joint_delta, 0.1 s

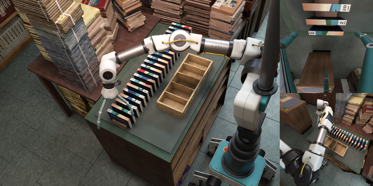R joints 108 -13 -124 36 -40 68 68, 654 265 166, -1 29 -96, -87 46 15, 175, tips 0 -110 191, 95 55 191, -95 55 191. Torso joints 274. Base. Camera -18 717 1397, 40 -42 -81, -84 -52 -15

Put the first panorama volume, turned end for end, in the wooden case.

R483504507507475479516500i500500500m500500500 B500500500
